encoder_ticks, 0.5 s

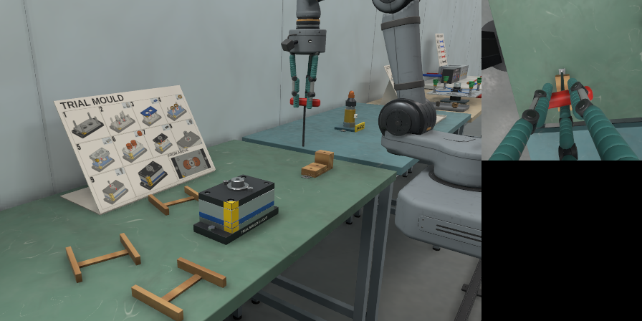R joints 15 -11 4 89 -33 105 15, 502 -57 234, 0 1 -100, 79 62 0, 29. Torso joints 696. Base. Camera -65 922 411, 60 -74 -30, -77 -63 -1
2219,1919,2098,3059,1677,3245,2218,29,696,0,0,2048

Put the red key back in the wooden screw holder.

2336,1985,2160,3050,1704,3176,2148,20,696,0,0,2048
